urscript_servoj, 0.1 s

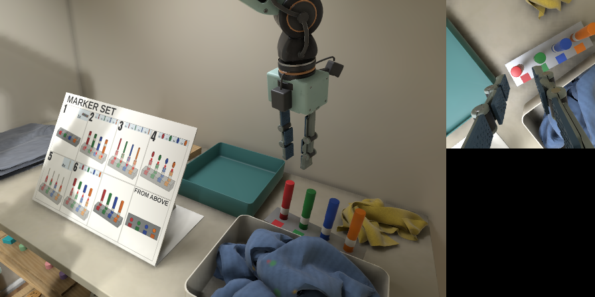R joints 15 43 -36 81 36 52 -36, 551 -377 225, 25 -10 -96, -40 -91 -1, 37. Torso joints 395. Base. Camera -10 -490 494, 80 41 -44, 48 -87 6
servoj([0.2636, 0.7418, -0.6242, 1.4127, 0.6316, 0.9101, -0.6335])
rq_move(186)
set_torso([0.395])
set_base([0.000, 0.000, 0.0000])

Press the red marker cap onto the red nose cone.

servoj([0.2812, 0.6926, -0.6394, 1.4158, 0.6032, 0.9588, -0.6443])
set_base([0.000, 0.000, -0.0001])
